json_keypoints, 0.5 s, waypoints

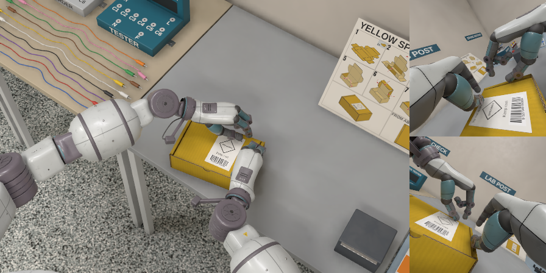R 845 -114 106, 68 2 -73, 73 2 68, 14, tips 22 35 151, 23 84 154, 8 54 92. L 908 -51 102, 24 -52 -82, -37 73 -57, 0, tips 23 -45 152, 24 -75 155, 9 -55 93. Base. Camera 59 -357 1483, 48 24 -84, 45 -90 0
{"right": {"points": [763.0, -117.0, 193.4, 832.7, -114.5, 94.3, 857.2, -113.8, 117.3], "thumb": [22.3, 35.3, 151.0], "index": [22.9, 84.3, 154.4], "middle": [8.4, 54.2, 92.3]}, "left": {"points": [879.4, 10.7, 200.2, 904.7, -44.1, 96.0, 912.0, -58.8, 107.5], "thumb": [22.9, -45.0, 152.4], "index": [23.7, -74.5, 155.3], "middle": [8.6, -54.7, 93.0]}, "base": [0.0, 0.0, 0.000]}

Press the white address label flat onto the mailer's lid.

{"right": {"points": [764.5, -118.0, 176.6, 818.2, -116.3, 63.0, 872.8, -114.8, 113.1], "thumb": [19.3, -5.5, 152.7], "index": [22.2, 84.6, 154.7], "middle": [8.0, 54.6, 92.3]}, "left": {"points": [881.5, 10.7, 195.5, 904.2, -38.5, 87.1, 916.9, -63.6, 106.5], "thumb": [17.4, -30.1, 154.7], "middle": [8.0, -54.4, 92.6]}, "base": [-0.1, 0.0, 0.000]}
